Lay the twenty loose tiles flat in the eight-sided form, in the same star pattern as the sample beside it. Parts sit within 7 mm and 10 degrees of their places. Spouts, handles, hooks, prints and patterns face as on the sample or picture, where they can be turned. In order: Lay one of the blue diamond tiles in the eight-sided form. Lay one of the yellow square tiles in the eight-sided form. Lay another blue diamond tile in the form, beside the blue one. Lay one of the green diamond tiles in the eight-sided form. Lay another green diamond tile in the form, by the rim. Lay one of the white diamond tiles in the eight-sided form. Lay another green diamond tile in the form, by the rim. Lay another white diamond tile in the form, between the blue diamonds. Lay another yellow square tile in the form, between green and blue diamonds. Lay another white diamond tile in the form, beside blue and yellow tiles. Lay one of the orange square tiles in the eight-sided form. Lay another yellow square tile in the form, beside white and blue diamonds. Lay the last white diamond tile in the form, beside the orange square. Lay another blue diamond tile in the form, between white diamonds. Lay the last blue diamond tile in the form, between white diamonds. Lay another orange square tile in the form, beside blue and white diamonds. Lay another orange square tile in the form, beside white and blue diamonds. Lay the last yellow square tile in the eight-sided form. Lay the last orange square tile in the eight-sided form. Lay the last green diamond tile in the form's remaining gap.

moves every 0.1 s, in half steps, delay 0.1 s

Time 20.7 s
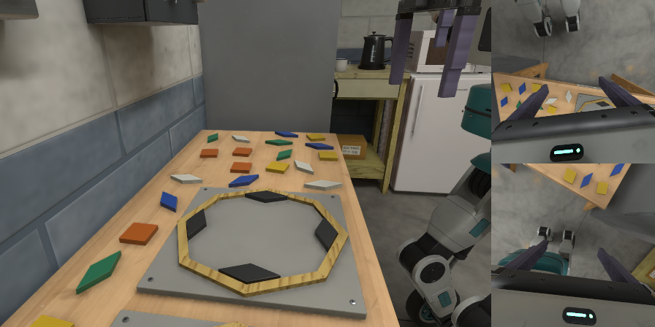C523 R613511465500600500483500599128e622453539 L581526394500600500517500401128e622472333

hold
R506500501
R517500507500500500466
R534500513
R551500521500500500460
R560500524500500500466
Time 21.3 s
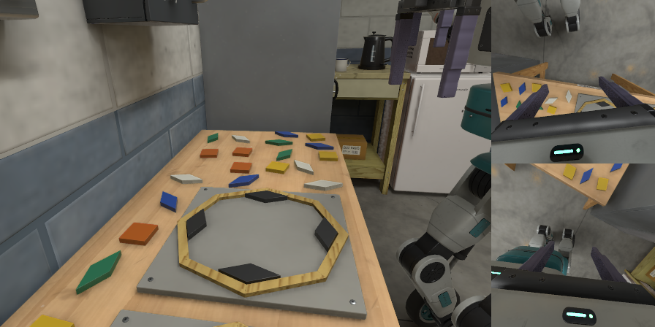C523 R618511467500600500483500599084e624453540 L581526394500600500517500401128e622472333

R560500524
R549500520
R532500512
R518500506
hold
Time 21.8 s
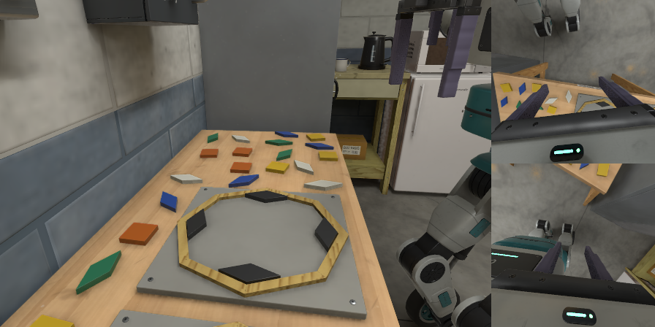C523 R631511472499600500483500599060e631454546 L581526394500600500517500401128e622472333

R502500501
hold
hold
B504500497
B515500490
B529500481
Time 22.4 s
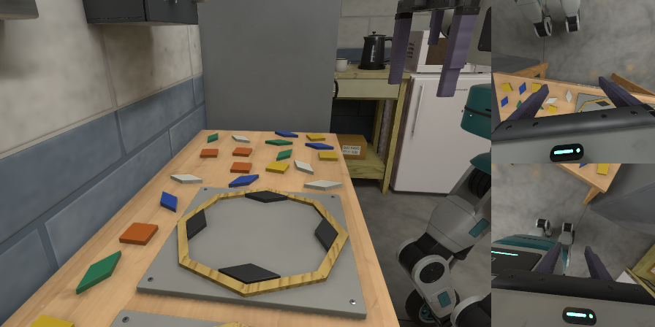C523 R631511472500600500483500599060e631454546 L580526395499600500516500401128e622472333

B543499473
B553498467
B558498463
B559498462
L499500502 B556498464
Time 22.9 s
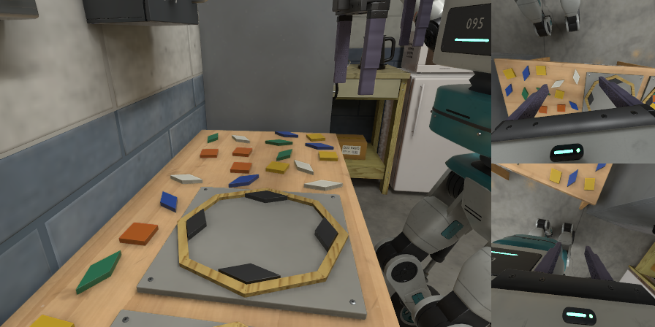C523 R609511475500600500495500600060e620454548 L550526404500600500505500400128e588472337

B550498468
L502500501 B540499474
B527500482
L504498498 B512500492
B501500492
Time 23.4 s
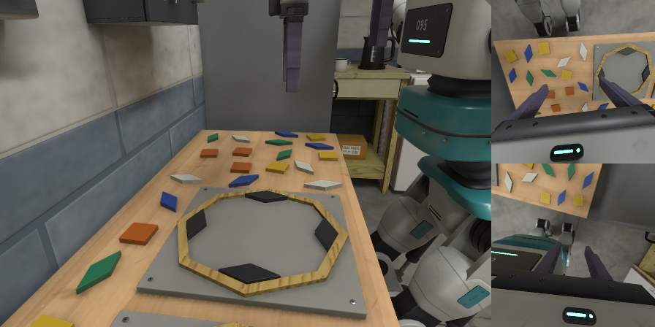C523 R591511479500600500505500600060e608454552 L525526415500600500495500400128e553472346

B498500479
B499500461
L498500503 B500500447
B500500438
R502500501 B501500434
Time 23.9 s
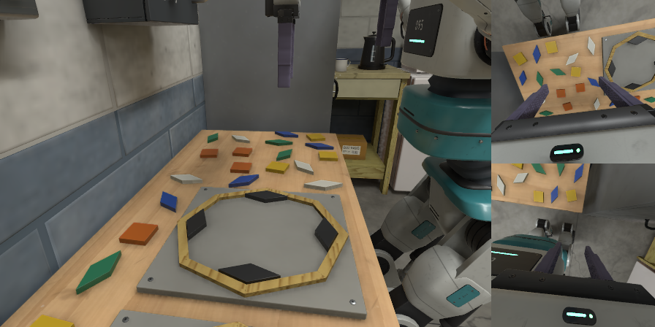C523 R598511484500600500517500598060e621454554 L524526429500600500482500402128e544472355

B501500436
B500500444
B500500457
L501500498 B500500474
hold
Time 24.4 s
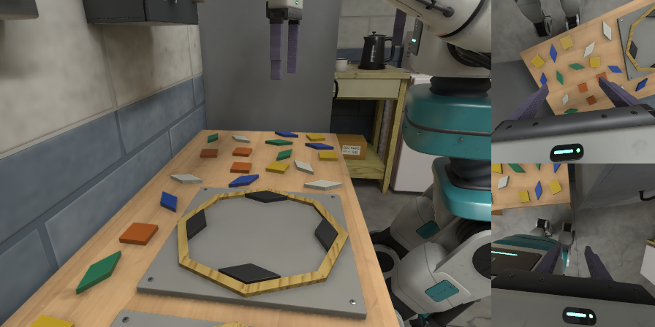C523 R610511491500600500537500593060e648455554 L526526451500600500463500407128e529472376

L499502497
L499500497
hold
hold
hold
L501512505500498500500
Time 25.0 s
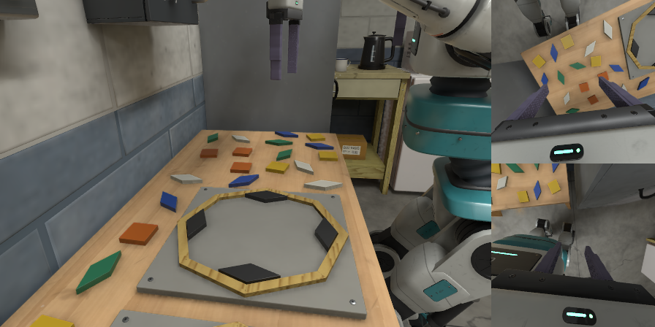C523 R610511491500600500538500593060e649455554 L526526452500600500462500407128e529472378

L502524513500496500472
L503542523500496500500
L505558531500494500460
L507574539500492500460
L506582545500492500460
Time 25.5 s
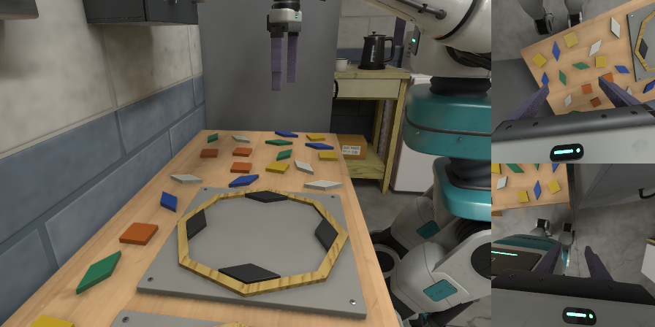C523 R610511491500600500538500593060e649455554 L527534456500600500466500406116e527476381

L508582549500492500460
L509580552502490501470e497530549
L509578556502490501500e501530554
L511574560502490501500
L511566567500492500500
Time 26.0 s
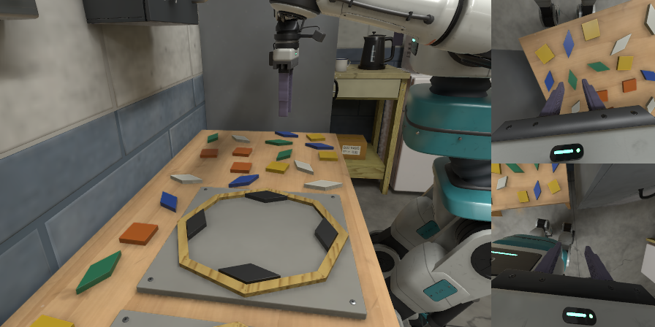C523 R610511491500600500538500593060e649454554 L529556470500600500474500403045e526485395

L512554574500492500500
L511542572502490501500
L508530561502490501500
L505524538502494501500
L503520518502496501500
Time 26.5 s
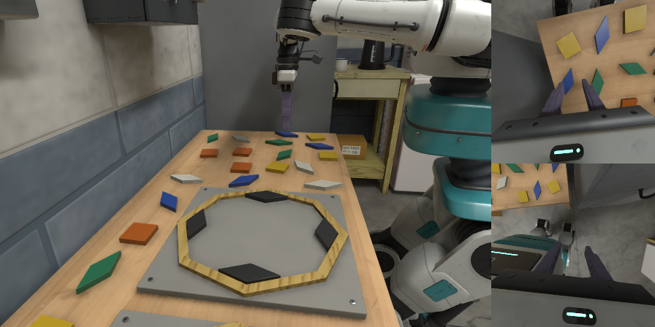C523 R610511491500600500538500593060e649455554 L532570488500600499483499402045e530493414

L500512504
hold
hold
hold
L500504500
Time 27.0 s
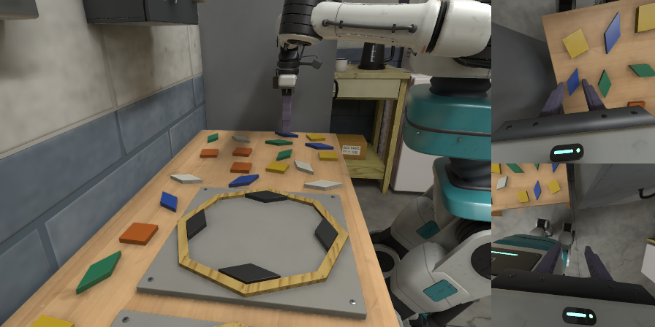C523 R610511491500600500538500593060e649455554 L532573490500600500484500401045e531495416

L498510499
L499514497
L500512500500500500494
L500510500
L500506500
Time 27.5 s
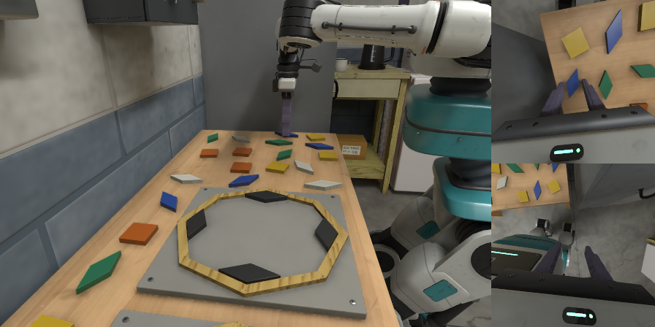C523 R610511491500600500538500593060e649455554 L532576490500600500484500401045e531496416

hold
hold
L500500500500500500490
hold
hold
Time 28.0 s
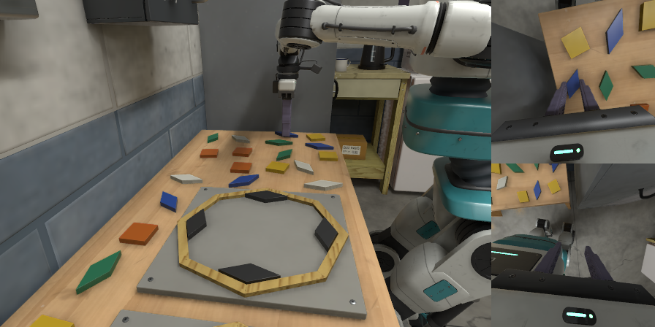C523 R610511491500600500538500593060e649455554 L532576490500600500484500401032e531497416

hold
L500486500
L499470495
L496456475501498498500
L495452449501494498500
L493462422500492500500
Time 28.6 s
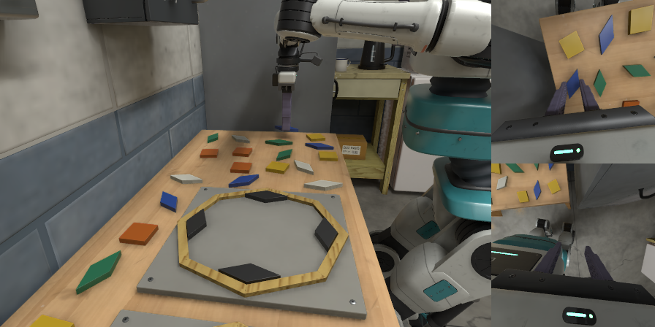C523 R610511491500600500538500593060e649455554 L531569486500600500485500401032e530494413

L491476402500492500500
L490488392498492499500e479480397
L489496389498492499500e488482395
L491502390498490499500
L489502389498490499500
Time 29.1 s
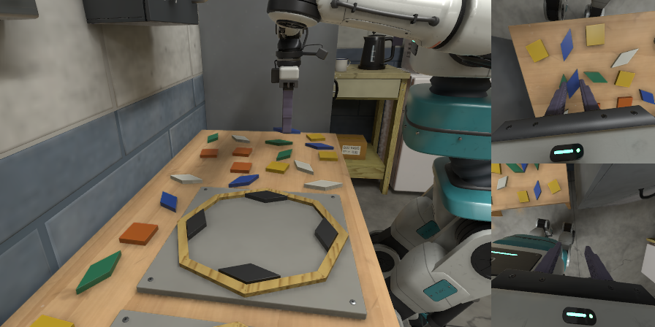C523 R610511491500600500538500593060e649455554 L529565459500600501493501400032e524487387

L489500389498492499500
L489500389498492499500
L489502389498490499500
L489502389498490499500
L491500390498492499500e543506403
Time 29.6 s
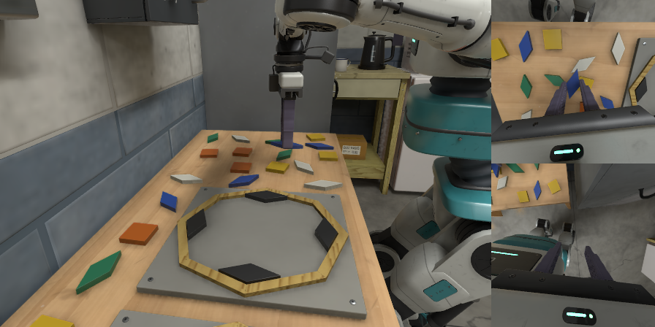C523 R610511491500600500538500593060e649455554 L526565429500600501502501400032e528489356

L491500390498492499500
L490500392498492499500
L488500391498492499500
L488500391497490501500
L490500392497490501500
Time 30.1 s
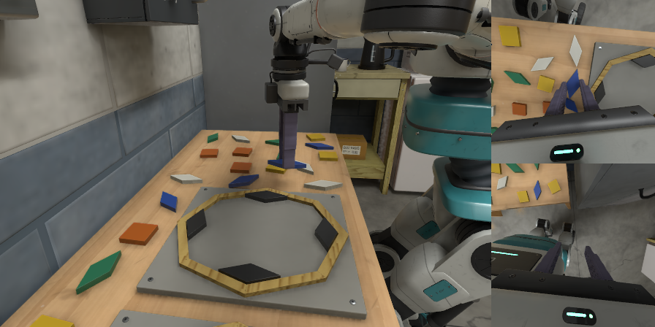C523 R610511491500600500538500593060e649455554 L523565399500600501510501401032e543494329

L488500391498492499500
L489500389498492499500
L489500389497490501500
L489504393497490501500
L490510406498492499500
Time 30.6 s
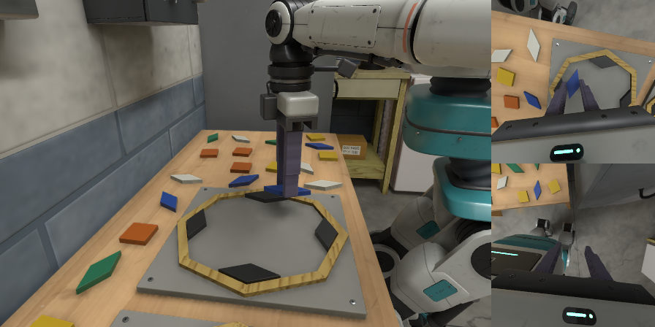C523 R610511491500600500538500593060e649455554 L520565369500600501519501402032e566502311

L494518424498492499500
L494520450497492501500
L497520473e515512497
L499512490
hold
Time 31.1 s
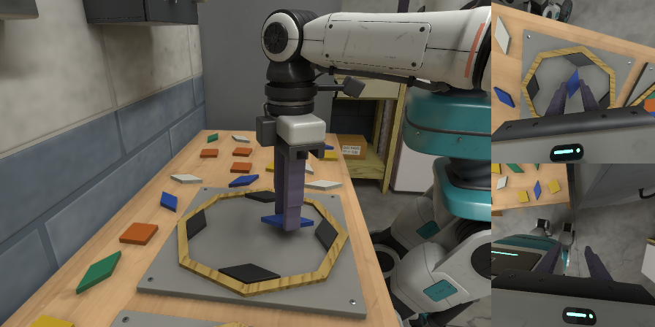C523 R610511491500600500538500593060e649455554 L519570354500600500524500403032e577506307

hold
L499502502500498500500
L499508502
L500514500
L500518500
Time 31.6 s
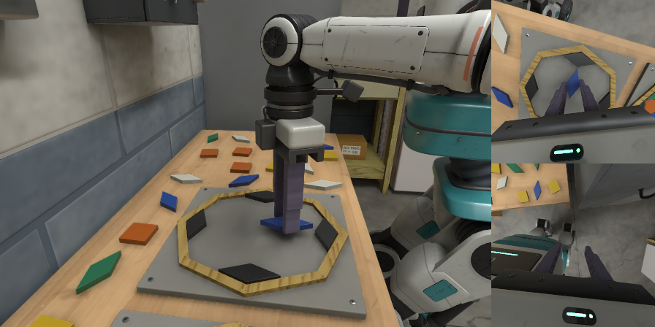C523 R610511491500600500538500593060e649455554 L519571354500600500525500403032e577506307

L500514500
L500506500500500500505
hold
hold
hold
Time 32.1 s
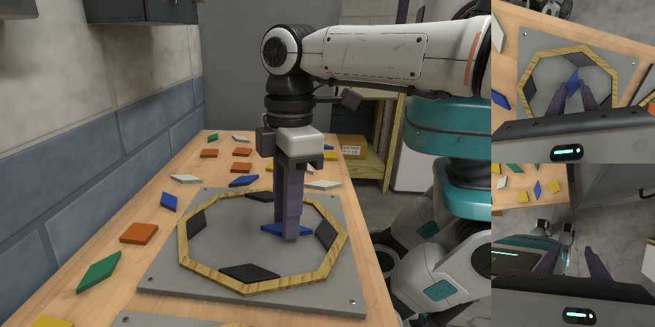C523 R610511491500600500538500593060e649455554 L519573354500600500525500403037e577506307

hold
hold
L498488499
L493476496499498502505
L473470482500488504500
L449470468499478509506
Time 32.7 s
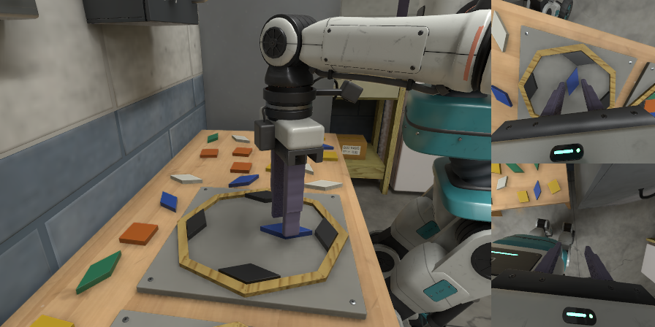C523 R610511491500600500538500593060e649455554 L518570354499600500527500404042e577506307

L430478454497470512500
L418488447496466514507
L413496442495466513500
L412500441494466515500
L411500443493466517500
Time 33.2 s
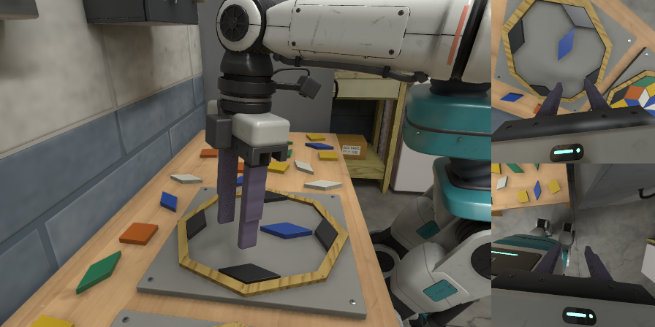C523 R610511491500600500538500593060e649455554 L497566340489599496553502415055e572504309

L412500441491466516500
L412500441490466513500
L411500443490466513500
Re499500502 L411502443490464513500e445480535
L413508442487464513500e441480542
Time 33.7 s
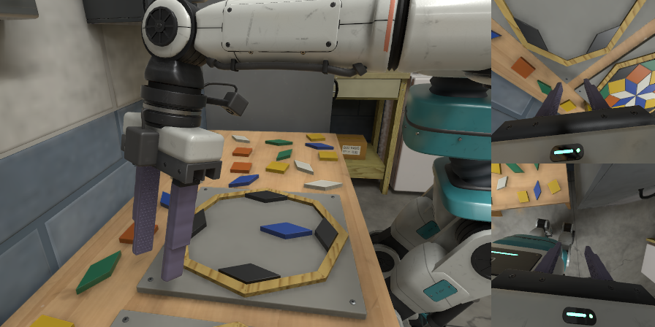C523 R610511491500600500538500593060e649455554 L473566324481597483577504436055e560501314

L415524443487466513500e436488550
L422540447487466511500
L429530451487464511500
L436512460485466510500
L453502470489474507500
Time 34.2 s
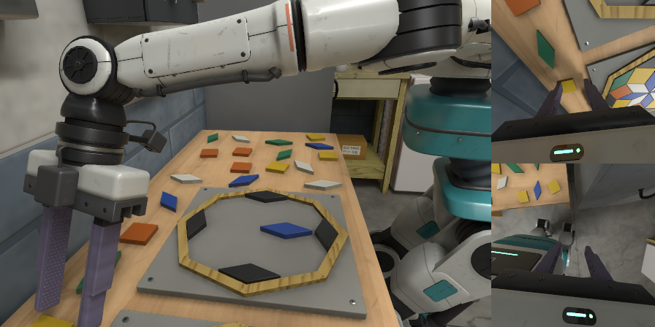C523 R610511491500600500538500593060e649455554 L453572310481592466593506465055e542499330

L471500483492482505500
L487500490
L494500499496498502500
L498500499
L500500500500500500500
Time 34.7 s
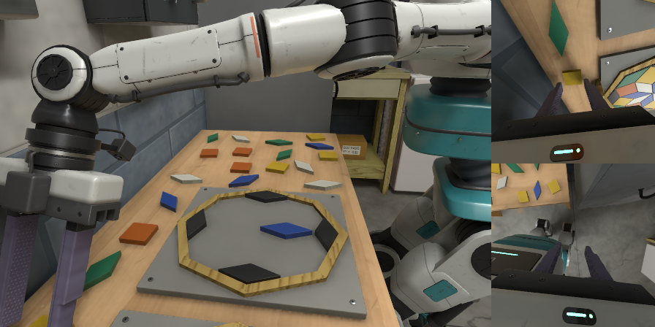C523 R610511491500600500538500593060e649455554 L447572307482590459597508475055e533502342

hold
hold
L499514502
L500524500
L498518499
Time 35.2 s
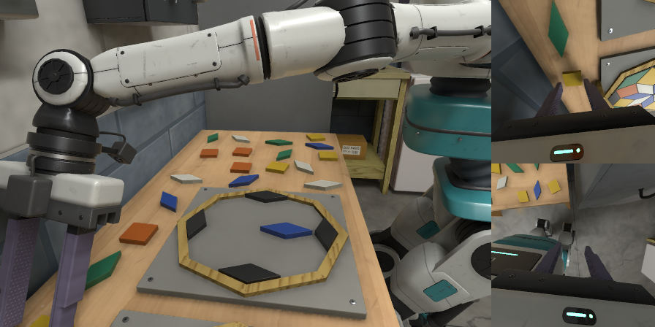C523 R610511491500600500538500593060e649455554 L447574307483590460597508475055e533502342

L501508498
hold
hold
L498500499
L500500500500498500489
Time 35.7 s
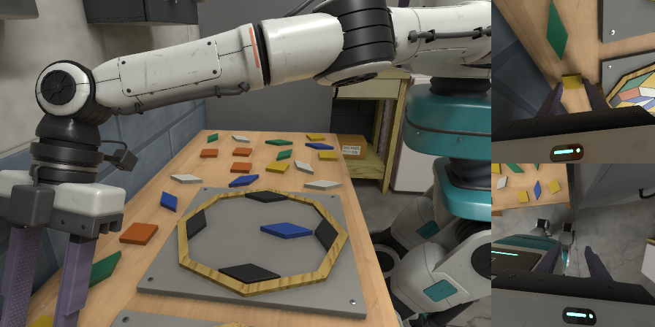C523 R610511491500600500538500593060e649455554 L447576307483590460597508475055e533503342

hold
L500500500
hold
hold
hold
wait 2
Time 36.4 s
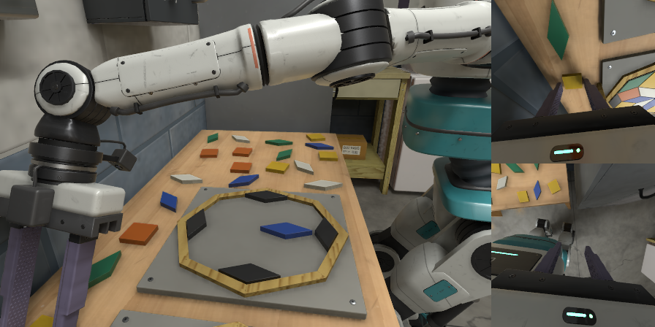C523 R610511491500600500538500593060e649455554 L447576307483590460597508476055e532504343

hold
hold
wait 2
L500488500
L504474500500502500500
L523460509500504500500
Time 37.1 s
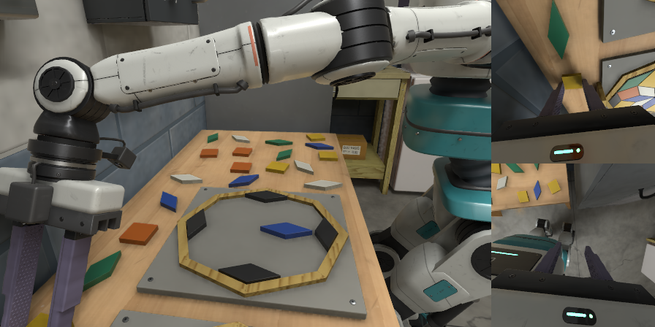C523 R610511491500600500538500593060e649455554 L447574307483590460597508476046e532503343

L543456518500506500500
L563466528500508500500
L576478533500510500500
L585488536501510498500
L593496539501510498500
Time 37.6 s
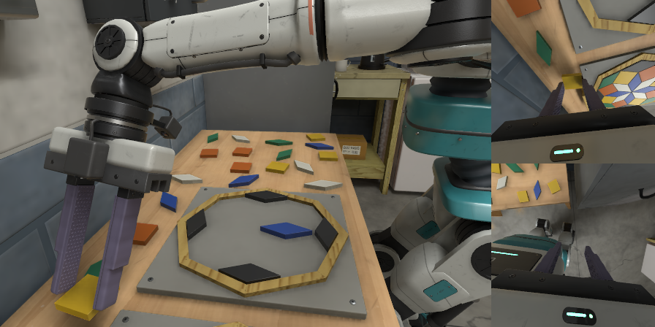C523 R610511491500600500538500593060e649455554 L462565313479589461595508469046e547497325

L594500541501510498500
L594502541501510498500
L595502540501510498500
L595502540501510498500
L595502540501510498500
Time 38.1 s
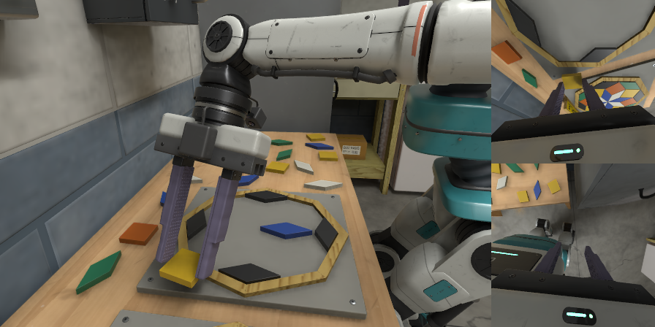C523 R610511491500600500538500593060e649455554 L487565324475589463591509459046e567503311

L595504540499510497500
L587508537500510496500
L572514531500510496500e544520489
L551518521501508498500e534520494
L530518513501506498500
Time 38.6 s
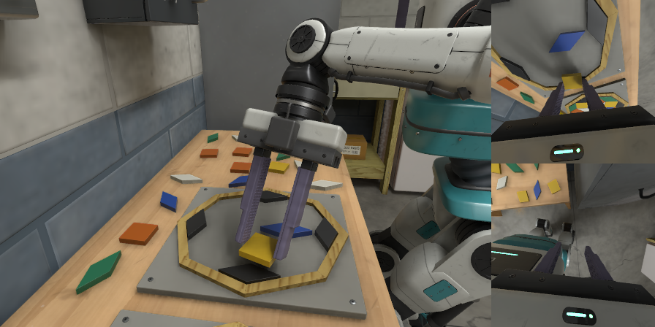C523 R610511491500600500538500593060e649455554 L509567334472589465587508451046e582509306

L515512506
hold
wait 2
L500500500
L500502500
L501506498
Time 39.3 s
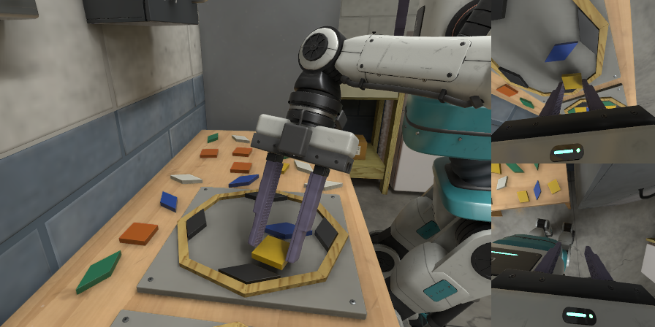C523 R610511491500600500538500593060e649455554 L512569335472590466586508449046e585510305

L501508498
L500506500
L500504500
L500504500
L498504499500500500505
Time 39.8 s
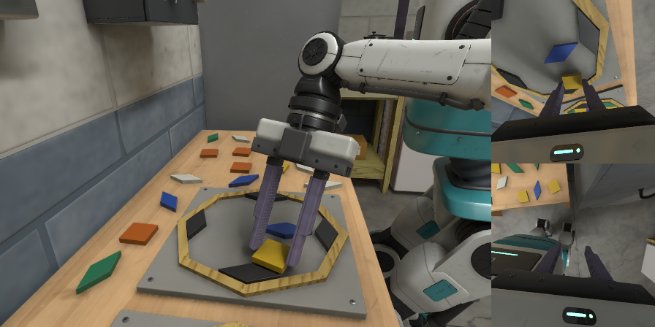C523 R610511491500600500538500593060e649455554 L512570335472590466586508449046e585510305

hold
L500500500
hold
hold
hold
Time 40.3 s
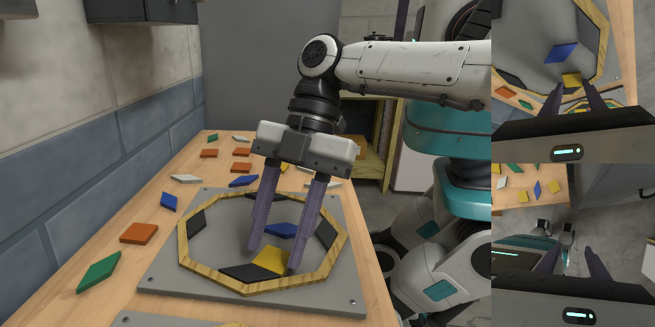C523 R610511491500600500538500593060e649455554 L512571335472590466586508449051e585510305

L497488501
L489478503501498498497
L466480515508492495500
L441486525515484490500
L423490536519480488500
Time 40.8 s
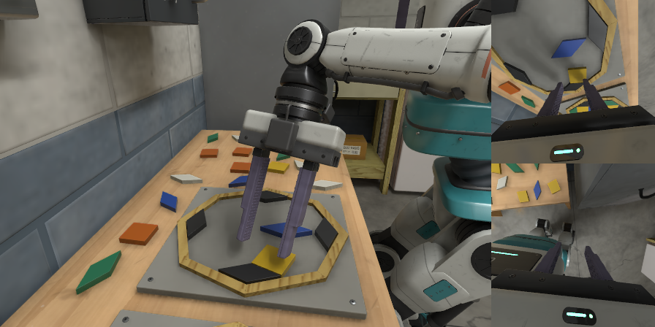C523 R610511491500600500538500593060e649455554 L507567337476592469588507453051e581509306

L415494545523478488500
L413498553525476489500
L415500557524476491500
L421500563526478492500e424464558
L425500567527478493500
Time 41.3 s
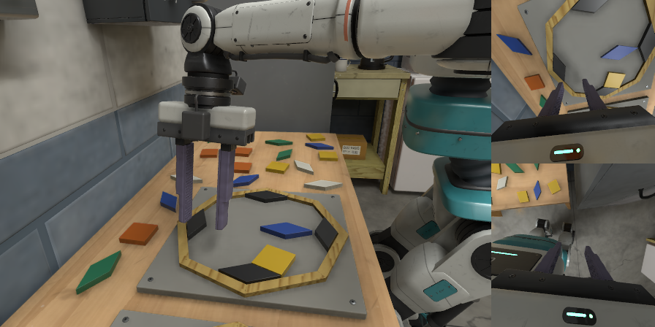C523 R610511491500600500538500593060e649455554 L485566350493599486597504475048e555498318

L431502571526476495500
L439514576525476496497
L449530579527476497500
L459540578529474498500
L469532572528474500500
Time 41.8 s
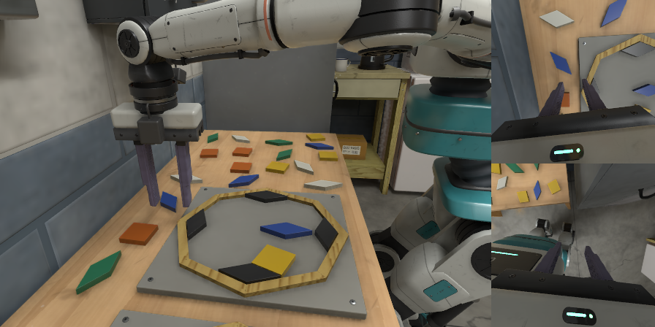C523 R610511491500600500538500593060e649455554 L468570371499599511600501498044e539495334

L478514566525476501500
L486502547521482501500
L492498530516486500500
L497500512
hold
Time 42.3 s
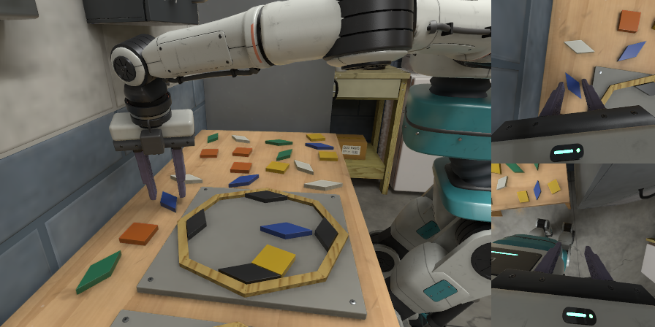C523 R610511491500600500538500593060e649455554 L464573384496596529599499516045e536499338

hold
L500500500
hold
L500506500
L500514500502500501495
L500512500
L500506500500500500500
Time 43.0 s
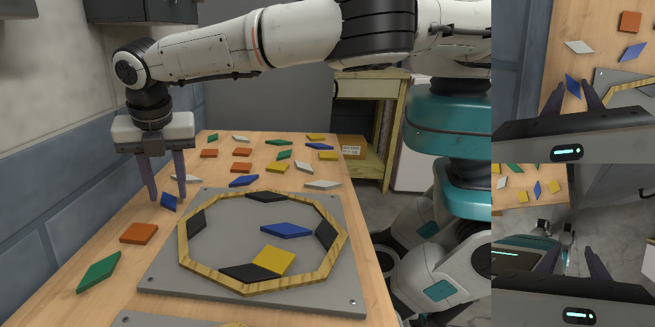C523 R610511491500600500538500593060e649455554 L464575385495595529599500516045e536499338

hold
L500502500
L500502500500500500490
hold
hold
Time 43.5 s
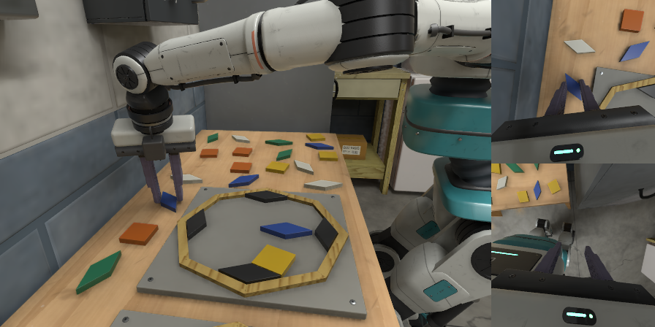C523 R610511491500600500538500593060e649455554 L463575385495595529599500516031e536500338

hold
L501488498
L505474499500502500500
L526464492500512500500
L550462483500522500500
L572470473500530500500
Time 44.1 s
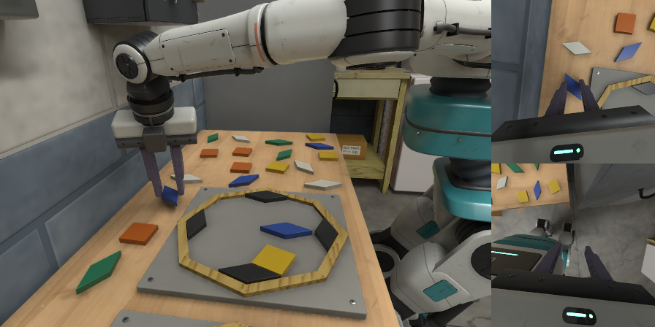C523 R610511491500600500538500593060e649455554 L466571384496595529599500512031e537498336

L588480468500534500500
L594490467500534500500
L596496466501536498500
L596502466499536497500
L594502467499536497500
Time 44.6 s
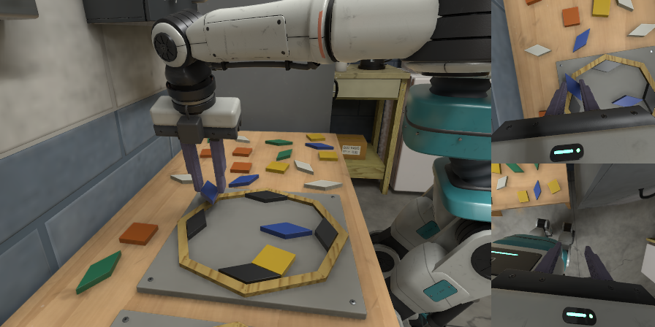C523 R610511491500600500538500593060e649455554 L489566376504596529598501482031e552499320

L584506471501536498500
L571510474501534498500
L547512484499526497500
L528512491499518497500
L514508496499510497500
